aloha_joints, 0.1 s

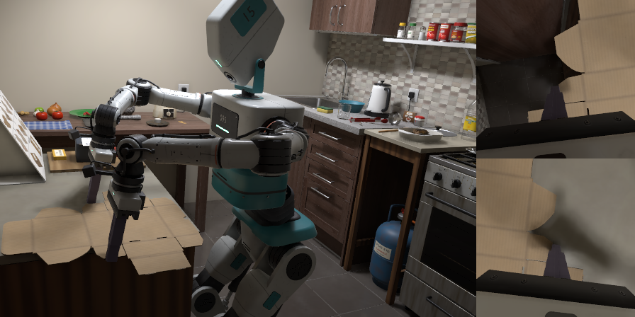R joints 100 16 -101 82 91 -79 66, 540 -46 864, 17 -1 -98, 0 -100 1, 0. L joints 104 53 -107 93 91 -76 40, 539 309 864, 18 0 -98, 0 -100 0, 0. Torso joints 279. Base. Camera 697 1237 1385, -43 -86 -28, -90 42 9
[1.812, 0.927, -1.861, 1.623, 1.597, -1.332, 0.690, 0.00, 1.737, 0.274, -1.759, 1.430, 1.588, -1.387, 1.152, 0.00, 0.279, 0.000, 0.000, 0.000]

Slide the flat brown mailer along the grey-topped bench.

[1.812, 0.951, -1.856, 1.615, 1.600, -1.338, 0.657, 0.00, 1.737, 0.281, -1.754, 1.440, 1.587, -1.383, 1.155, 0.00, 0.279, 0.000, 0.000, 0.000]
